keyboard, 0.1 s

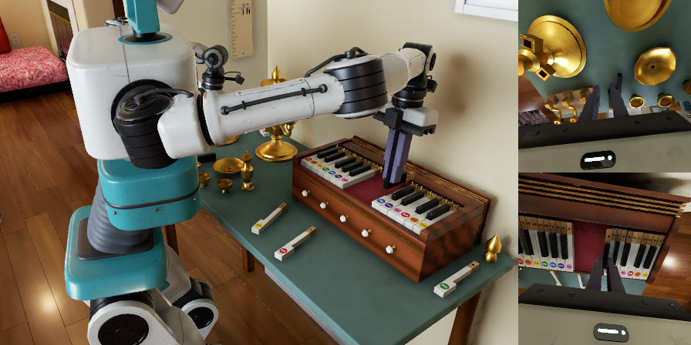R 290 496 873, -7 100 -6, 55 -1 -84, 11. L -181 588 1306, -19 98 -2, 48 7 -87, 24. Base. Camera 658, -1 48 87, 100 2 0

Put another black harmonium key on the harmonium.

R> f4 x10
